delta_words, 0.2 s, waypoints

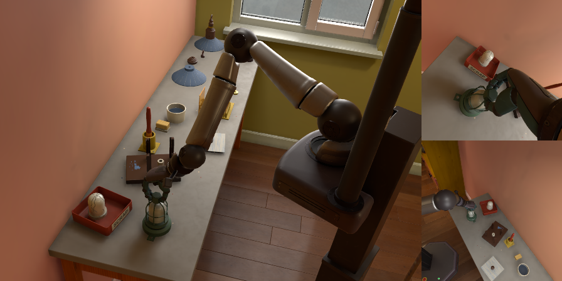R -107 996 981, 0 100 -1, -92 0 40, 24, tips 14 25 124, 24 63 125, 7 65 125, -10 43 56, -22 42 51. Base. Camera 1134, 4 61 79, 100 -7 0

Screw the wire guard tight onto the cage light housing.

R away 1 cw 33 close 14t503515496i498493497m499492497r500500500l501500501 B500500500
